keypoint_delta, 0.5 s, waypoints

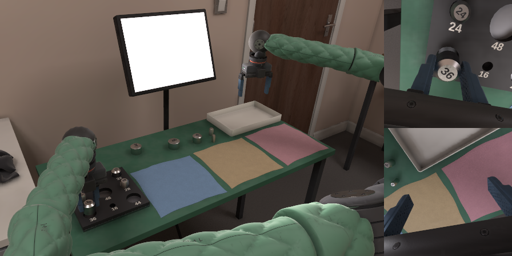R 275 525 1292, 0 100 0, 95 0 31, 110. L -277 672 749, 0 100 0, 83 0 55, 35. Base. Camera 727, 2 48 88, 100 -4 0

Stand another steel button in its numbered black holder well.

L499508500471501480530501519 B500500500
